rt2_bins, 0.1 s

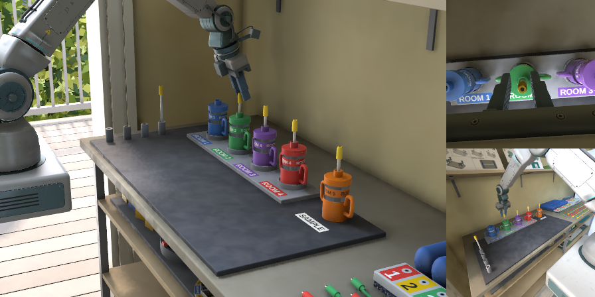R 705 126 186, 35 0 -94, 2 -100 1, 26. Base. Camera -119 -1502 656, 40 86 -33, 91 -42 0

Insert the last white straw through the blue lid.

0 127 129 137 128 128 128 194 128 128 128
